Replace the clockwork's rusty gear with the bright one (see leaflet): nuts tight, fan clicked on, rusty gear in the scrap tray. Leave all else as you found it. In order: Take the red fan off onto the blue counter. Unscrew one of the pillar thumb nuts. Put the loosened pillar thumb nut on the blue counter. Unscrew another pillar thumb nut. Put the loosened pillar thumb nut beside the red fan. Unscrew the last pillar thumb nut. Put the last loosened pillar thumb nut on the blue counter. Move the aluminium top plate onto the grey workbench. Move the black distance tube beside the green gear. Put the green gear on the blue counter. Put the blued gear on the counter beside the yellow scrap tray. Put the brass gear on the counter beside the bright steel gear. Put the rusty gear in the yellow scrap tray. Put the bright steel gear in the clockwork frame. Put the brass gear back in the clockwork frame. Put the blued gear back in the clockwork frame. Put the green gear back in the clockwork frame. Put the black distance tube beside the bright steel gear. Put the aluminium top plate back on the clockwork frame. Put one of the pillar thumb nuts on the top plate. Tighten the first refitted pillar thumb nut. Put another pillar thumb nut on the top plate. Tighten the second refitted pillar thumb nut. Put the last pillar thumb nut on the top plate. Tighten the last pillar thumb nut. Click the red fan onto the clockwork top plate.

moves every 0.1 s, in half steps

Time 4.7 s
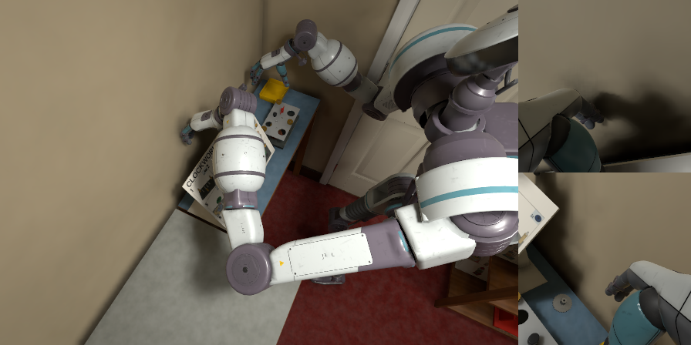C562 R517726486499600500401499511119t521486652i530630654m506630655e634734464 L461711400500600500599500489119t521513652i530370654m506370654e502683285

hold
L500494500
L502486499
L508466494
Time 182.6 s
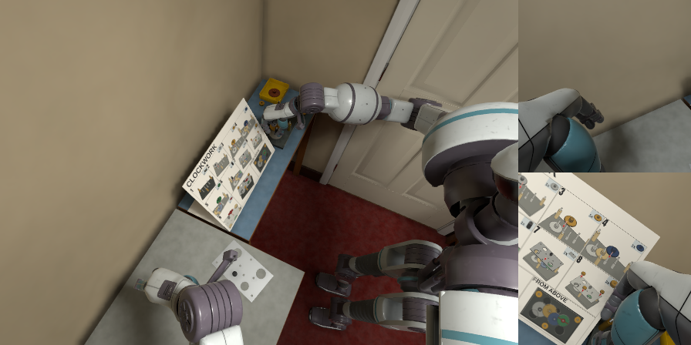C562 R518738427498600501407498537010t522536654i523579655m509554593e655710429 L457686272500600500596500472119t521514652i530370654m506370654e517647154

R471496391500476500500
R469502392498476501500
R469506392498476501500
R469508392498478501500
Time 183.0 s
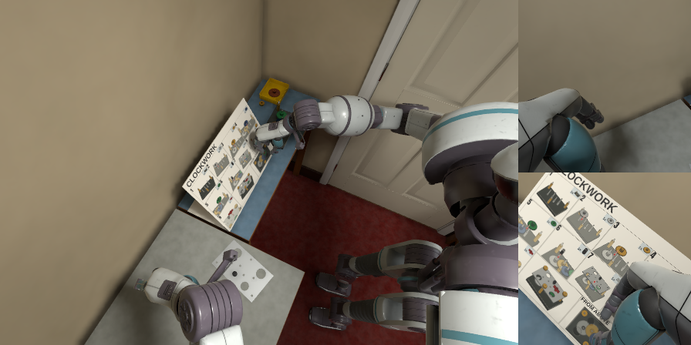C562 R512738403498600501402498520010t522536654i523579655m509554593e646715427 L457686272500600500596500472119t521514652i530370654m506370654e517647154

R471510391498478501500
R471512391497476499500
R471514391497476499500
R470516393498476501500
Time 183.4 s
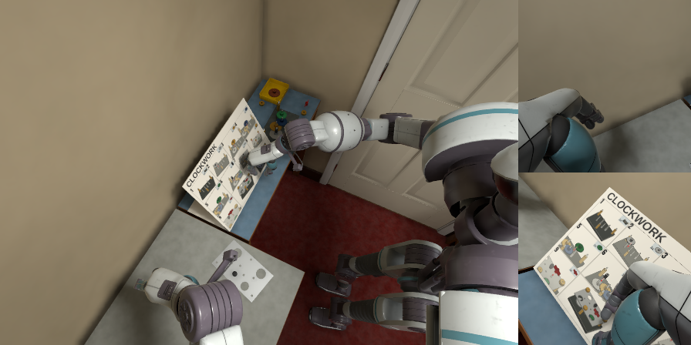C562 R506740380498600500400498503010t522536654i523579655m509554593e634722421 L457686272500600500596500472119t521514652i530370654m506370654e517647154

R472518392498478501500
R472518392498478501500
R472518392498478501500
R472520392498476501500
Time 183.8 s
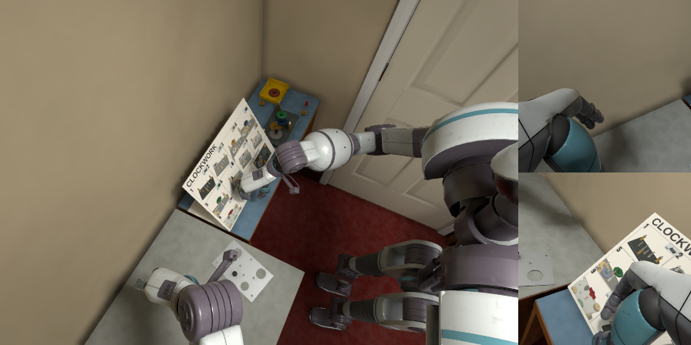C562 R499744357498600500401498487010t522536654i523579655m509554593e621729412 L457686272500600500596500472119t521514652i530370654m506370654e517647154

R472522392498476501500
R471524395498478501500
R471522395500478500500
R473524394500476500500
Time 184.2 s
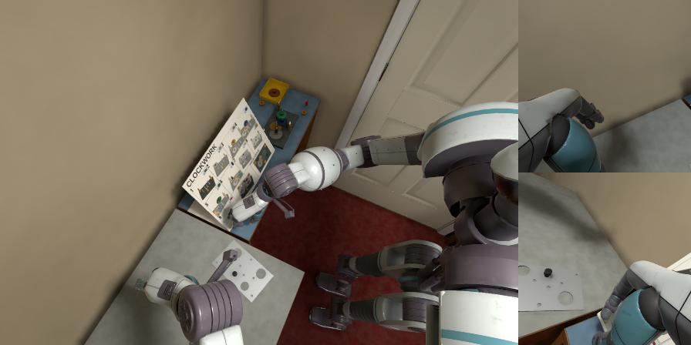C562 R494749337498600499404498472010t522536654i523579655m509554593e609734401 L457686272500600500596500472119t521514652i530370654m506370654e517647154

R472524392498476501500
R473526394498478501500
R473528394499478503500
R472530397499478503500
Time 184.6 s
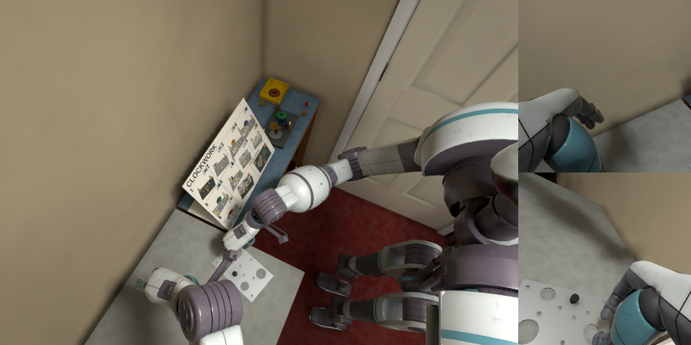C562 R488754314499600500410499456010t522536654i523579655m509554593e597737389 L457686272500600500596500472119t521514652i530370654m506370654e517647154

R477530410498482501500
R482524432498486501500
R490518460498490501500
R494508485
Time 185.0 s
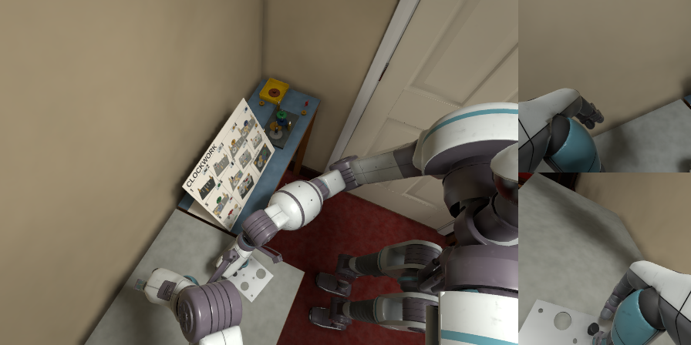C562 R483760296498600500417498445010t522536654i523579655m509554593e589738381 L457686272500600500596500472119t521514652i530370654m506370654e517647154

hold
hold
hold
hold
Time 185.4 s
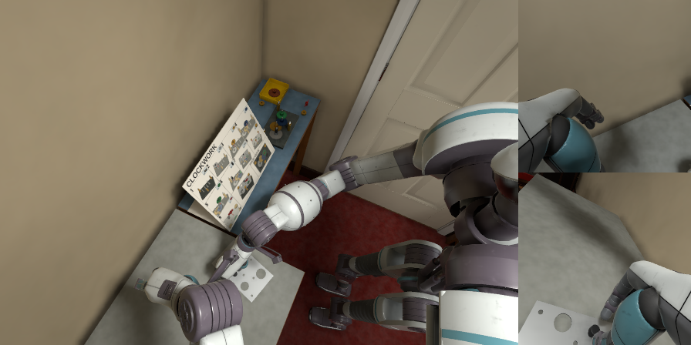C562 R483760295498600499417498444010t522536654i523579655m509554593e589738381 L457686272500600500596500472119t521514652i530370654m506370654e517647154

R502516499500502500500
R502530499
R502532499
R500522500
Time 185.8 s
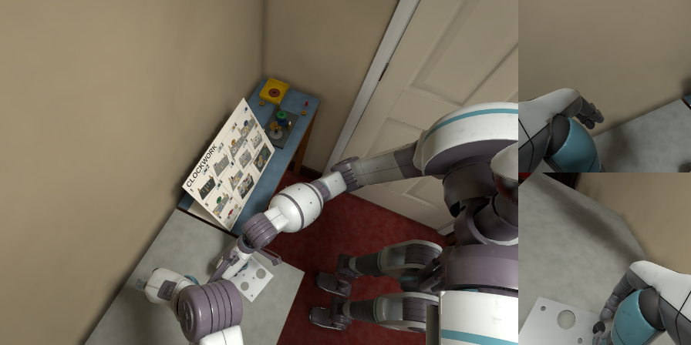C562 R483765295498600499417498445010t522536654i523579655m509554593e591739380 L457686272500600500596500472119t521514652i530370654m506370654e517647154

R502514499
hold
Rt500501500
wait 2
Rt500501499
R501502497
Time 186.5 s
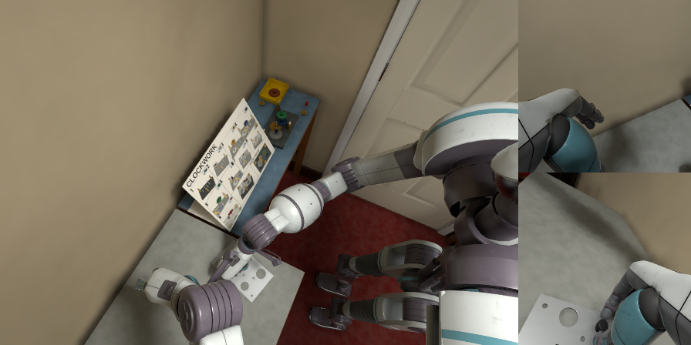C562 R483767295498600499417498445010t521537654i523579655m509554593e592739380 L457686272500600500596500472119t521514652i530370654m506370654e517647154

hold
R502502499
hold
hold
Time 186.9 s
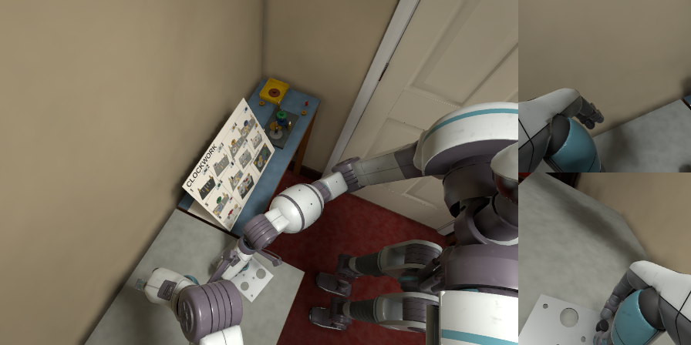C562 R483767295498600499417497445009t521537653i523579655m509554593e592740380 L457686272500600500596500472119t521514652i530370654m506370654e517647154

Ri500497500
Rt500503501i501494500
Ri501494500
Rt500501500i501492499
Rt501499500i501494500
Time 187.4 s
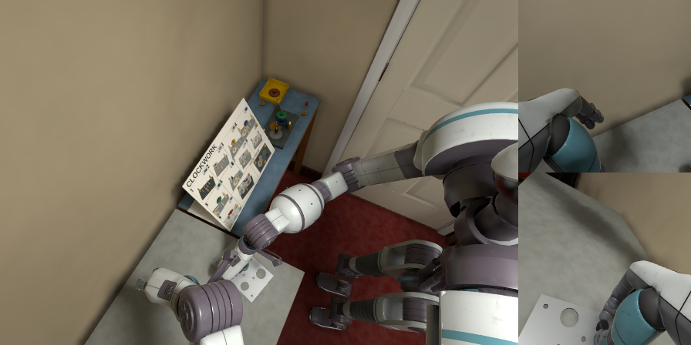C562 R484767295498600499417498445005t521539654i524574655m509554593e592740380 L457686272500600500596500472119t521514652i530370654m506370654e517647154

Rt501507498i501494498
Rt502513497i502490496m500500496
Rt501519495i502486494
Rt501517495m500500496
Rm500500496
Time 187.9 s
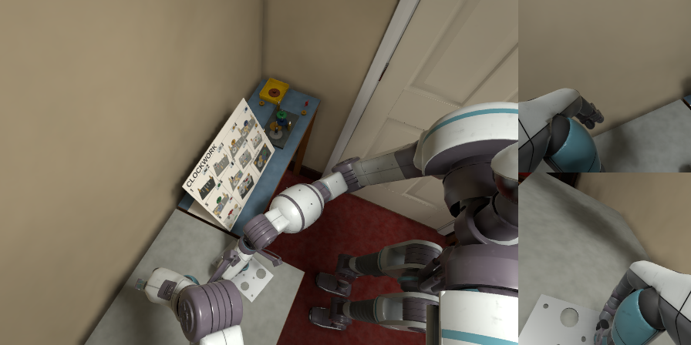C562 R484767295498600499417498445002t521541653i524573655m509554589e592740380 L457686272500600500596500472119t521514652i530370654m506370654e517647154

Rm500500496
Rm500500496
hold
R499500498m500500496
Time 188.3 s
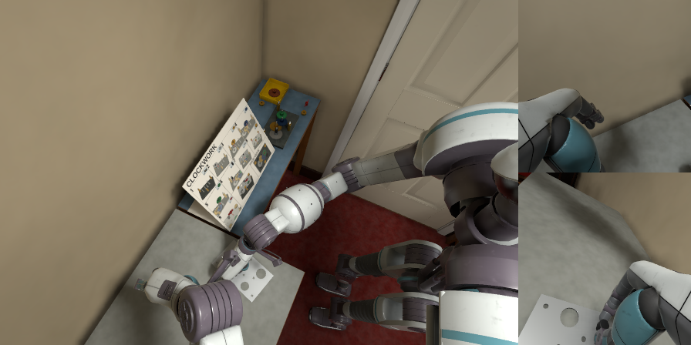C562 R484767295498600499417498445002t521541653i524573655m509555584e592740380 L457686272500600500596500472119t521514652i530370654m506370654e517647154

R500484500
R503466501t502515496m500500496
R514440506
R532424510m500501498
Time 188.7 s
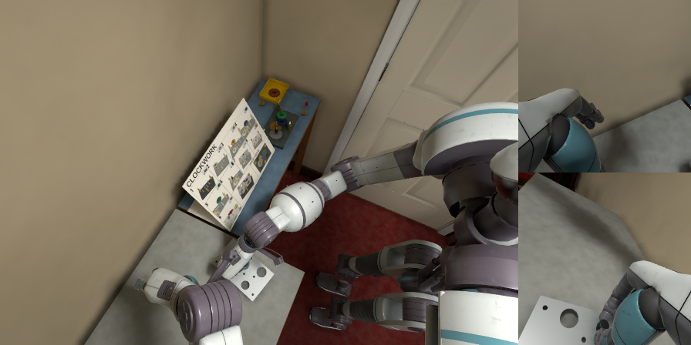C562 R484762295498600499417497445003t521541653i524573655m509555580e591739381 L457686272500600500596500472119t521514652i530370654m506370654e517647154

R547418516
R555424518
R548442518
R536460512
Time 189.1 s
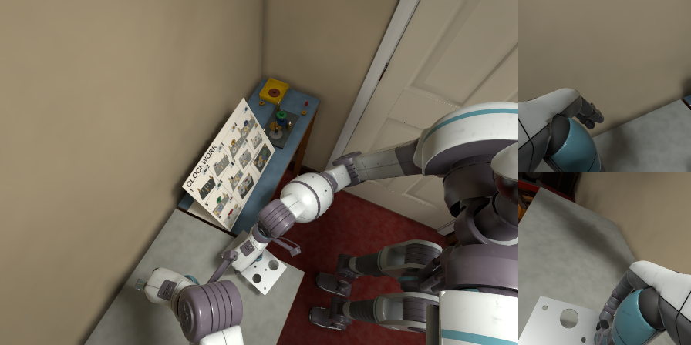C562 R495744299497600499417497445003t521541653i524573655m509556578e593738386 L457686272500600500596500472119t521514652i530370654m506370654e517647154

R520480508
hold
R500498500
hold
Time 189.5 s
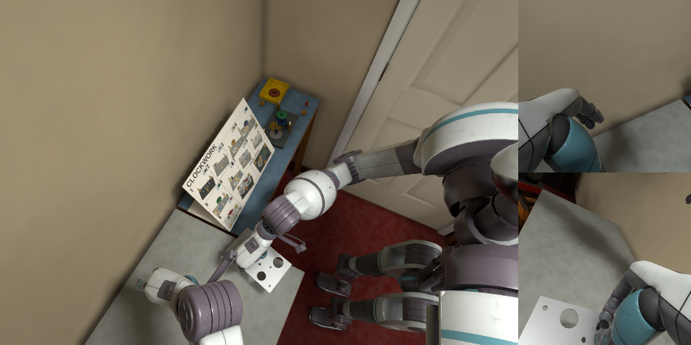C562 R498742300498600499417497445003t521541653i524573655m509556578e594737387 L457686272500600500596500472119t521514652i530370654m506370654e517647154

hold
R500500504500502500500
R501502515500506500500
R501504531499508498500
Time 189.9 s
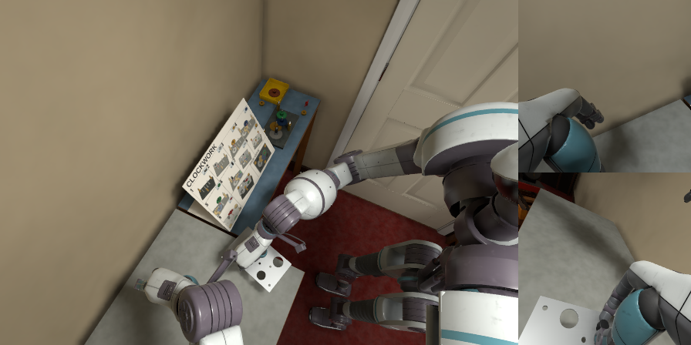C562 R498742301498600499415497447003t521541653i524573655m509556578e595737387 L457686272500600500596500472119t521514652i530370654m506370654e517647154

R503504548500512500500e532502517
R505506565500518500500e543502520
R508508579502522499500e553502526
R510508595502526499500e560498532
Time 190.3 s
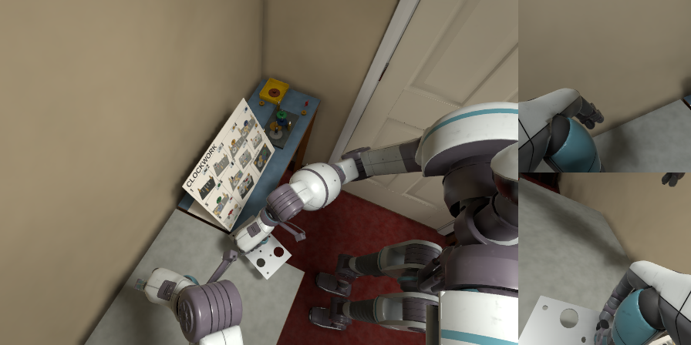C562 R499743314498600499410497457003t521541653i524573655m509556578e603738392 L457686272500600500596500472119t521514652i530370654m506370654e517647154

R513508606502528499500e569496536
R521508616502530499500e575494539
R527506626502534499500e581490541
R533502634502536499500e585486541
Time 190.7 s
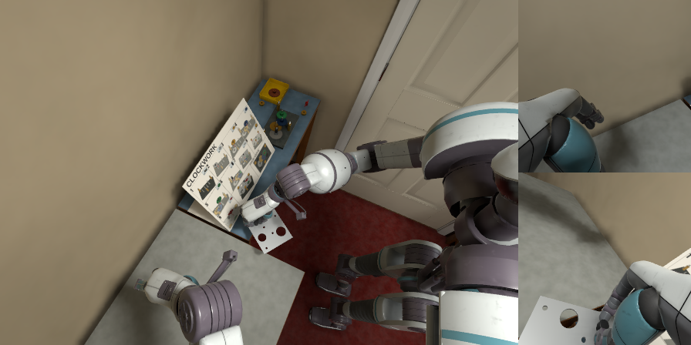C562 R503745339498600499402498479003t521541653i524573655m509556578e619736400 L457686272500600500596500472119t521514652i530370654m506370654e517647154

R538494640502536499500e588480542
R548490645502538499500e591474542
R551482647502538499500e591466542
R556476647504538498500
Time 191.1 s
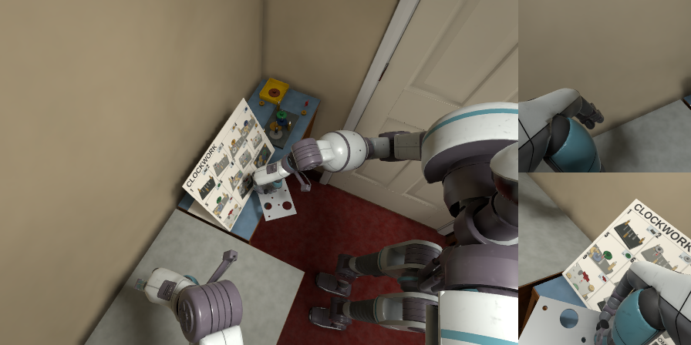C562 R513743369498600499400498506003t521541653i524573655m509556578e639731409 L457686272500600500596500472119t521514652i530370654m506370654e517647154

R559466645504538498500
R562460637503536496500
R561452626502534499500e567450541
R559444616502532499500e561446542
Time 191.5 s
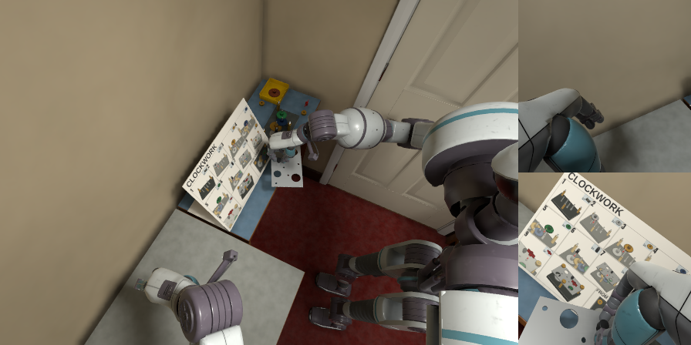C562 R525735399498600500405498532003t521541653i524573655m509556578e656721417 L457686272500600500596500472119t521514652i530370654m506370654e517647154

R557440608503530496500t503516495e551446541
R552432597503526496500e540442542
R548432586501524497500e536440542
R541434573501522497500e530440543
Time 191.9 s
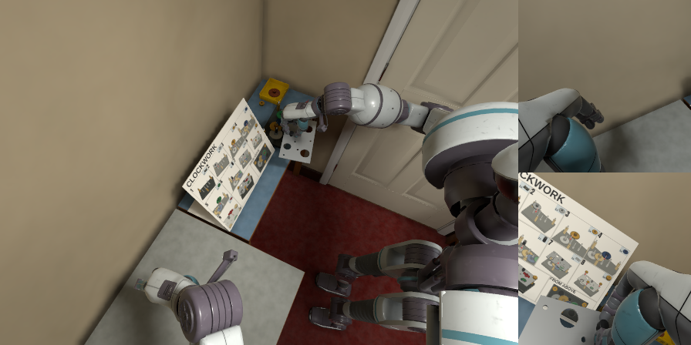C562 R537721420498600500413499550003t521541653i524573655m509556578e667709425 L457686272500600500596500472119t521514652i530370654m506370654e517647154

R537434564501520497500e522442541
R531434554501516497500e516442539
R527440542501514497500e514446535
R520446533502512499500e510450531
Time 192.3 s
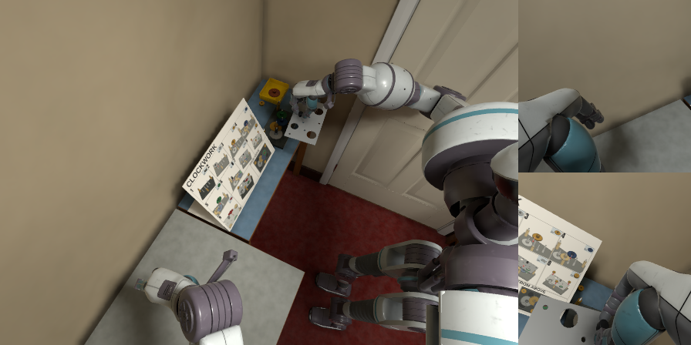C562 R544708432499600500420499560003t521541653i524573655m509556578e672697432 L457686272500600500596500472119t521514652i530370654m506370654e517647154

R516456526501508497500e505458527
R512464518501506497500e502466521
R507474512e502474517
R503484505500502500500e503484510
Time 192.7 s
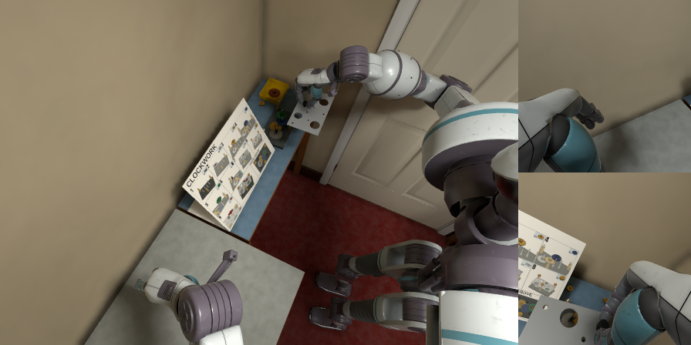C562 R547700436500600501423499564003t521541653i524573655m509556578e673690437 L457686272500600500596500472119t521514652i530370654m506370654e517647154

hold
hold
hold
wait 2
R496498502 B500502498
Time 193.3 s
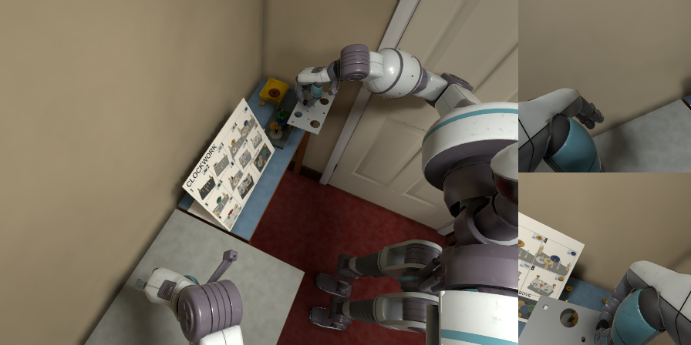C562 R547699436499600501423499564003t521541653i524573655m509556578e673689437 L457686272500600500596500472119t521514652i530370654m506370654e517647154

R491498505499498498500 B500504495
R487498505 B500507492
R484500504500496500500 B500509490
R480500504500494500500 B500510488
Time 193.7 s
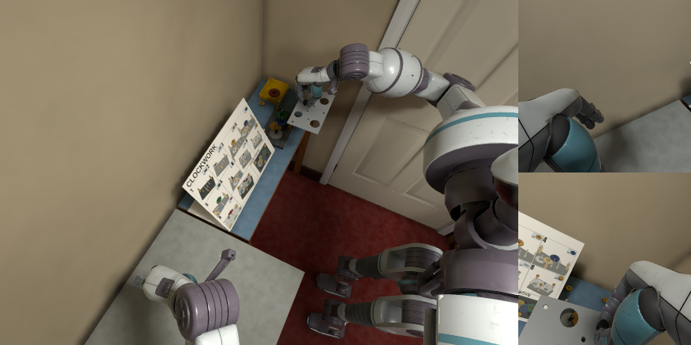C562 R547700436500600501424500565003t521541653i524573655m509556578e673688435 L456686273500600500595500470119t521514652i530370654m506370654e513647153

R476498506500494500500 B500511486
R473498510501494502500 B500513484
R473500512501494502500 B500515483
R472498511500492500500 B501516482
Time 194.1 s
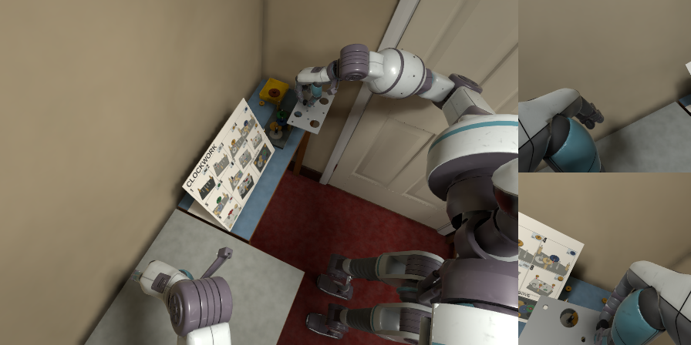C562 R547700436500600501424499564003t521541653i524573655m509556578e675685430 L454686275500600500594500465119t521514652i530370654m506370654e505647153

R471496509500492500500 B501516482
R468498508500492500500 B500516481
R470500512500492500500 B500516481
R471498513498492501500 B500515481
